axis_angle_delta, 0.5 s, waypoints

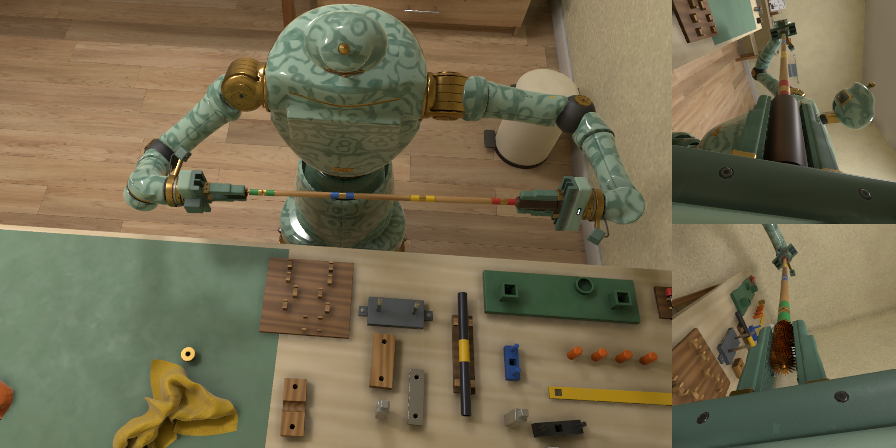R 434 -208 243, -2 100 2, 7 -2 100, 18. L 420 396 258, 1 -100 -2, -40 -3 92, 25. Base. Camera 1042 39 1295, -46 -3 -89, -7 100 0

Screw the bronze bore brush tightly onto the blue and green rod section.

right position: -0.4 0.0 0.2; rotation: -0.03 1.00 0.02 24.3; gripper: 1.2
left position: -0.1 0.0 0.1; rotation: -0.02 -1.00 0.00 24.2; gripper: 0.0
base: 0.0 0.0 0.0
